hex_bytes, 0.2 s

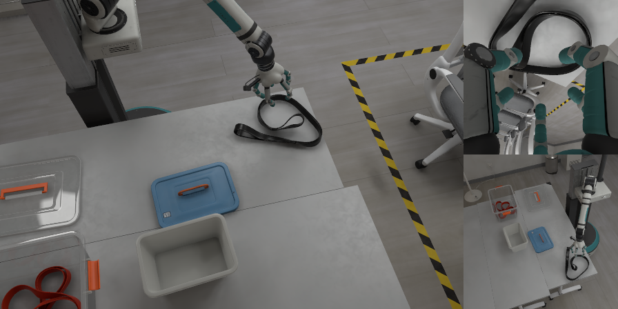R 142 1160 944, 29 96 -3, 31 -7 95, 85, tips 0 -51 147, 48 -16 147, 30 40 146, -30 40 146, -48 -15 146. Camera 1345, -2 86 50, 100 2 0

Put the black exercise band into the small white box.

70A8B1971679824A70758800800800800800800800800800800800800800800800
